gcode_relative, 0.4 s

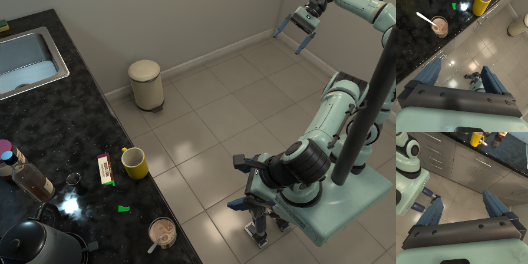R 312 -74 270, -9 75 -65, 83 42 37, 94. L -71 441 268, 40 26 -88, 63 -77 6, 94. Camera -287 695 910, 52 -32 -79, -53 -85 0

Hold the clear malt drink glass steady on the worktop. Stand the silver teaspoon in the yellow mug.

T1 G91 G1 X22.9 Y80.5 Z-33.3 A0.4 B-1.5 C2.6 S94.0
T2 G91 G1 X-2.6 Y25.3 Z-13.3 A-1.3 B-4.4 C3.9 S94.0
